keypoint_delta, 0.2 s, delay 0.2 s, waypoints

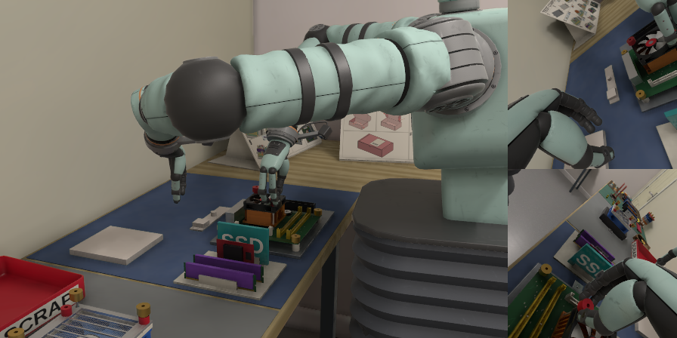R 39 359 1041, 1 100 0, -53 0 -85, 8, tips 10 29 103, 20 48 105, 5 51 105. L -142 319 961, 0 100 0, 6 0 -100, 28, tips 13 -19 105, 20 -60 106, 6 -59 105. Base. Camera 449, 0 27 96, 100 0 0

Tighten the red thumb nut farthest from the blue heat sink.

R499499501504501504499501496t498499500i500501500m500502500 L500500500501500495500500504t500501500i500500500m500500500 B500500500
